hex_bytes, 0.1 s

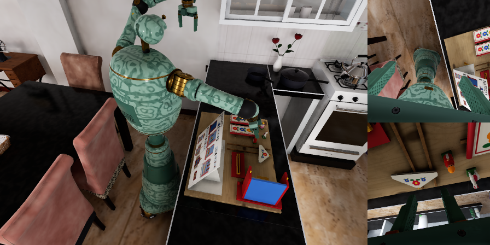R 462 922 890, 40 90 -17, 24 7 97, 41. L 24 417 1342, 3 100 3, 75 0 -66, 110. Base. Camera 1071, 0 68 74, 100 1 0

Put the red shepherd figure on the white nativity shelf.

8698DF8A87D87AA8129FA800800800800800800000800800800
